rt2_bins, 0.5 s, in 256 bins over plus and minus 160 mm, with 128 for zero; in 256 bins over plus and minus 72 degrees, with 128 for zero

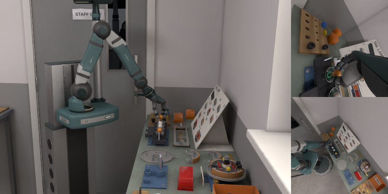R 251 408 78, 26 -3 -97, 11 99 0, 19, tips 15 29 124, 24 61 126, 7 63 125. Base. Camera 1625 -812 627, -76 61 -23, 62 78 1

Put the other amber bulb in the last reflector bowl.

0 128 128 116 125 126 132 246 128 128 128 128 128 128 128 128 128 128 128 128
